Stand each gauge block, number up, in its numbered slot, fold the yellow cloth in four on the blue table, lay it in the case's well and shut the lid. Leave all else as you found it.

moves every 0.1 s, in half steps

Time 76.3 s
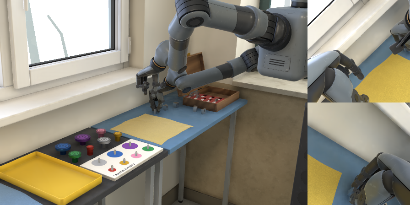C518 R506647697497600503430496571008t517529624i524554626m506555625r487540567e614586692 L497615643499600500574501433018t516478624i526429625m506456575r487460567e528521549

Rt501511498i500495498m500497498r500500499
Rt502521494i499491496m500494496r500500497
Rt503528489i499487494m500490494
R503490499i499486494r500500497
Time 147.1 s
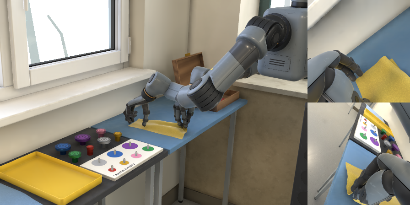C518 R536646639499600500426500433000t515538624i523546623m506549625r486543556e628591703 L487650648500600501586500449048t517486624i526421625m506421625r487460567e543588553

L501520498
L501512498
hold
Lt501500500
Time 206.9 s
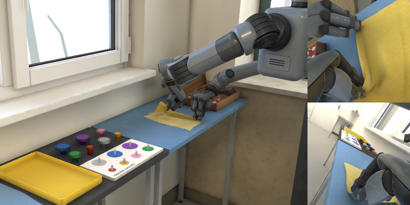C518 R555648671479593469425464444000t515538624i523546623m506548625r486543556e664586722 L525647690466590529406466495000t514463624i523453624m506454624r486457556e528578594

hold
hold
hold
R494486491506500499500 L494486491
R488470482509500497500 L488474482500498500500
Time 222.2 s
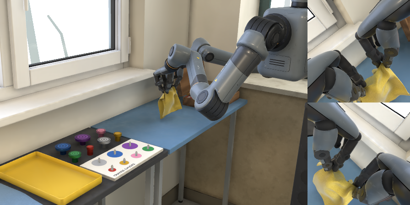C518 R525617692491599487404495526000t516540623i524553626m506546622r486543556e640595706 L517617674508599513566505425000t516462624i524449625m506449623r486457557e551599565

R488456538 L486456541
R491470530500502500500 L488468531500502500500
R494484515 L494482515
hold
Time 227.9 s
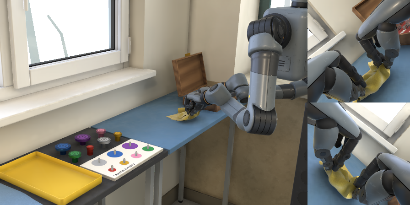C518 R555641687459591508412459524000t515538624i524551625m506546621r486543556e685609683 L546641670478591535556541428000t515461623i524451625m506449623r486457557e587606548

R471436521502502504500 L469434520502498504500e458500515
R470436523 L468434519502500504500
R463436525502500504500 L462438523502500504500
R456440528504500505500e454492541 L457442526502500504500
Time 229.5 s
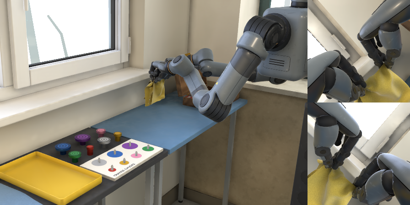C518 R515613713448584516418446520000t516540623i524552626m506545621r486543556e648601701 L505613695465584542550554432000t515461623i524451625m506449623r486457557e555604574

Rt505530486i498479491m500493496 L503498499502500501500
Rt504523490i499483493m500496498r500500499 L503500499
Rt503519493i499485494m500498499
hold
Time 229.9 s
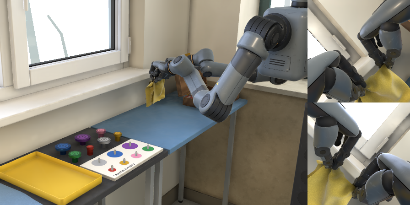C518 R515612713447583516419445520000t516539624i524552625m506545621r486543555e648602701 L506613695465584542550555433000t515461623i524451625m506449623r486457557e556604574

R500500500r500500501
Rt504521492
hold
hold
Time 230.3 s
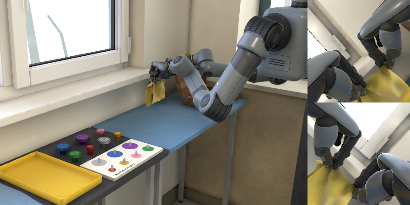C518 R515612713447583516419445520000t516539624i524552625m506545621r486543556e648602701 L506613695465584542550555433000t515461623i524451625m506449623r486457557e556604574

hold
hold
hold
hold
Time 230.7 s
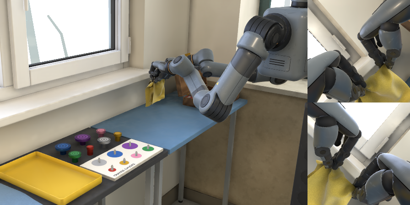C518 R515613713447583516419445520000t516539624i524552625m506545621r486543556e648602701 L506613695465584542550555433000t515461623i524451625m506449623r486457557e556604574

hold
R504516498 L504516498
R509534494502500501500 L509534494
R515542489 L515544489501500503500
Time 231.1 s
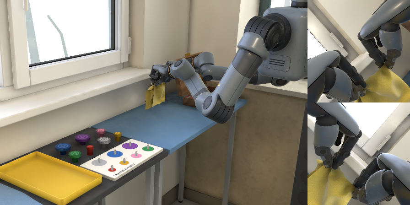C518 R516617712447583517419444519000t516539624i524552625m506545621r486543556e649603699 L507618695465583542550555433000t515461623i524451625m506449623r486457557e558605573

R520542485 L522544486
R530538482501500503500e531518476 L530538482502500501500
R535534478 L533532477
R539528476500500500500 L538528473
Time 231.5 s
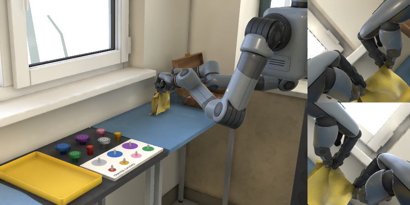C518 R523625708446582517420443519000t516539624i524552625m506545621r486543556e656607693 L513626690464583543549556433000t514460623i524451625m506448624r486457557e567609569

R541522472 L541524472
R541520472 L541522472498500499500
R541522472498500499500 L544522472e533502469
R544522472498500496500 L544522472499500497500e533500469
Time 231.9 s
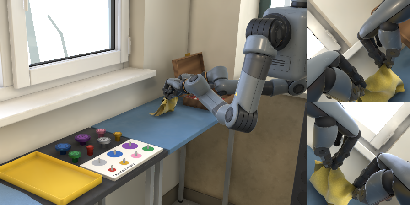C518 R532630702447583516419444520000t516539624i524552625m506545621r486543556e665610687 L523631684464583542549555433000t514460623i524451625m506448624r486457557e576610563

R544522472 L544524472498500496500e538500470
R542524471498500496500 L544524472498500496500
R542528471496500495500 L542528471496500495500
R541530472496500495500 L541530472496500495500
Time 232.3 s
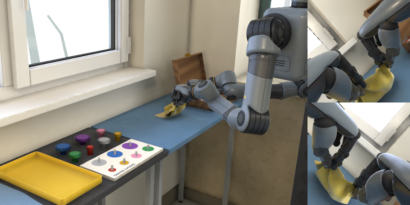C518 R541635696449585515418447521000t516539624i524552625m506545621r486543556e674612682 L531636678467585541551553432000t514460623i524451625m506448624r486457557e585610557

R541532472496500495500 L543532474496500495500
R541532472496500492500 L543532474496502492500
R540532474494500491500 L540532474494502491500
R538530473494500491500 L537530475494500491500
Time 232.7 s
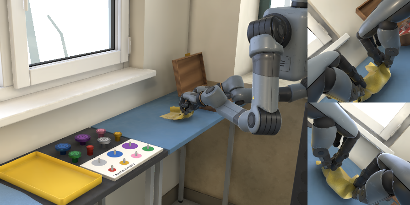C518 R551643689454588512415453523000t516539624i524552625m506545621r486543556e682611677 L542644671472588538553547430000t514460623i524451625m506448624r486457557e592608552

R537528475494500491500e528494498 L536528476494500491500
R532522478494500491500e524492504 L532522478494500491500
R526518484494500491500e518494503 L527518482494500491500
R514510490 L515510489
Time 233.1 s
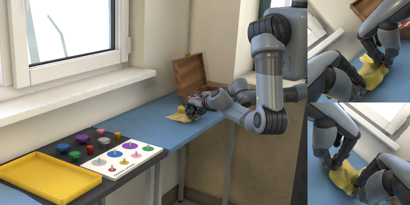C518 R558648685460591508412459524000t516539624i524552625m506545621r486543556e687610676 L549648667478591534556541428000t514460623i524451625m506448624r486457557e596606548

hold
R500500500
hold
Lt509462479i498522489
R497498501t503514495i499493497m500503500r500499502 L499498502t507472486i499513493m500510493r500501502
R496496502t502500498i500505500m500513502r500499505 L498496503t504494496i501495500m500496498r500502506
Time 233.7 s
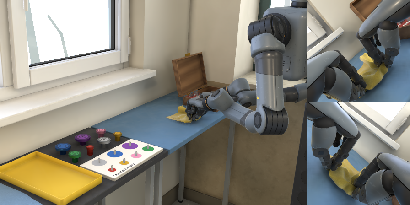C518 R558648685460591508412459524000t516539624i524552625m506546621r486543557e687610676 L549648667478591534556540428000t514460623i524451625m506448624r486458557e596606548

R494494501t501490500i501513500m500518503r500497507 L497494505t503510500i501486500m500487500r500501507
R493494503t501489500i501515499m500517503r500499506 L495494507t503514501i502483501m500487501r500500506
R493492503i501512498r500499505 L495494507t502516502i501486500m500489502r500501505
R494490501t500501500i500501499m500499500r500499504 L497490505t500504501i500497500m500499501r500501503
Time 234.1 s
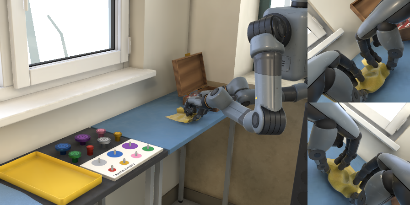C518 R556646685460591508412459524020t517528624i525565624m506565625r487541564e686610677 L548647668478591534556540428021t517471623i525434625m506434624r487459565e595607548

R500480500t500498500i500503500m500502500 L500478500t500503500i500498499m500498500
R506470499498500499500r500500501 L502470494498500499500t500502500i500499500
R506468499495500494500t500494500i501506500m500506500 L500468493495498494500t500504500i500496500m500496500
R503474499490500486500t500498500i500501500m500502500 L497472493490498486500i500498500e456496497
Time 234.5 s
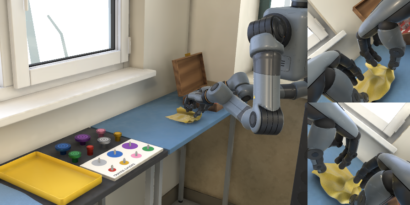C518 R557641685462592506411461525025t517526624i525568624m506567625r487540567e686609681 L548641667480592532558538428026t517475623i525432625m506432624r487460567e592606547

R497486498486500478500t500496500i500504500m500504500 L495486494486498478500t500503500i500497500m500496500
R495498497484502474500t500498500i500502500m500502500 L492500494484498474500m500498500
R494504498482502473500t500496500i500504500m500504500 L492506494482498473500t500503500i500497500m500497500
R494506498484500474500t500498500i500502500m500502500 L493506495483500476500
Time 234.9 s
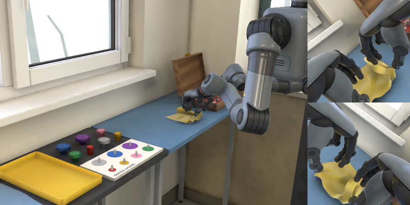C518 R557640684476597497407478529031t516523624i526571624m506570625r487540567e679609688 L547640666494597523563521425032t517477623i526429625m506429624r487460567e582606549

R496508499486500478500t500497500i500502500m500502500 L494506498485500480500t500502500
R498506499489502485500 L494506498489498485500i500499500
R498502499494502491500
L501500498499500497500
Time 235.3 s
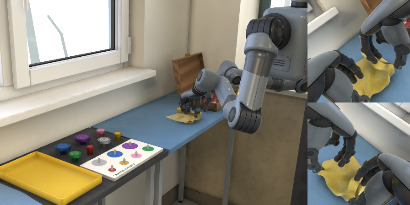C518 R557641684491599487405495531036t516520624i526573624m506573625r487540567e673608691 L546642665508599513565505424036t517479623i526427625m506427625r487460567e577606552

hold
hold
R498514499500496500500 L499514502
R498530499500494500500 L499530504
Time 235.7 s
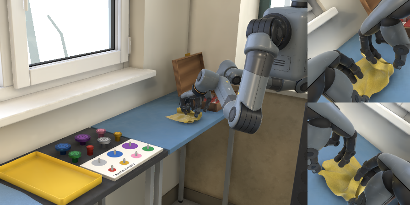C518 R557643683491599487405496530036t516520624i526573624m506573625r487540567e673608691 L547643665509599513565505424036t517479623i526427625m506427625r487460567e577606552

R498538499 L502538504
R501538498500498500500 L502536504
R501526498 L502528501500498500500
R500516500 L500518500
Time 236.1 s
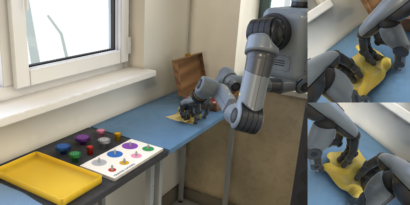C518 R556650683492599487404496528036t516520624i526573624m506573625r487540567e673609690 L547650665509599513565504424036t517479623i526427625m506427625r487460567e579607553

hold
R500512500t501501500
hold
Rm500501500
hold
R500510500 L498508499
R500508500t501503500i500498500m500498500 Lt500498500i500503500m500502500
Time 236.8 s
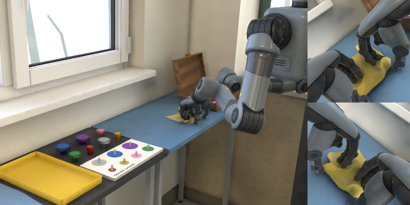C518 R556650683492599487404496528037t516520623i526573624m506573624r487540567e673609690 L547650666508599514566505425036t517479623i526427625m506427624r487460567e579607553

Rt501505500i500496500m500496500 Lt500495500i500505500m500504500
Ri500496500m500496500
R499508502t501505500i500496500m500496500 Li500505500m500504500
Rt500505500i500496500m500496500 Lt500496500i500505500m500504501
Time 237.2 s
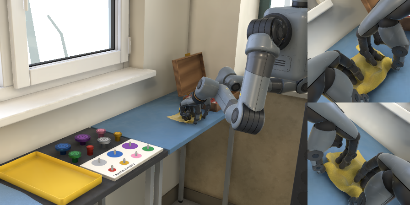C518 R556650683492599487404496528030t516522624i526569625m506568624r487540567e673609690 L547650665508599514566505425028t517476624i525433625m506431624r487460567e579607553

Ri500495500m500496500 Lt500496500i500505500
Rt500505500i500495500m500496500 Lt500496500i500505500m500504500
Rt500506500i500495500m500496500 L498510499t500496500i500505500m500505500
Rt500506500i500495500m500496500 Lt500496500i500505500
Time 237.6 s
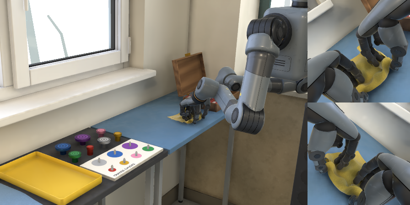C518 R556650683492599487404496528023t516525624i525564625m506564624r487540567e673609690 L547650666508599514566505425019t517473624i525438625m506435624r487460567e579607553

Rt500506500i499495500m500496500 Lt500495500i499505500m500504501
Rt500507500i499494500m500495501 Lt500495500i499505500m500504501
Rt500507499i499494499m500495500 Lt500495500i499506500m500501501
Rt500508499i499493499m500495500 Lt500494500i499506500m500498501
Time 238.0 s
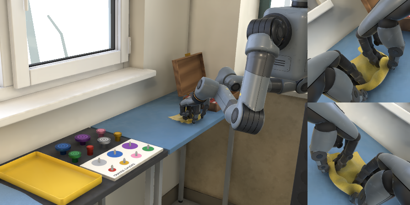C518 R556650683491599487404495528011t516531624i525558625m506559625r487540567e673609690 L547650666508599514566506425010t517469624i524444625m506439624r487460567e579607553

Rt500507500i499494500m500495500 Lt500494499i499507499m500497500
Rm500495500 Lt500494500i499507499
Rt501507499i499494499m500501500 Lt500494500
Rt501506499i499493499m500499500 Lt500494500m500498501
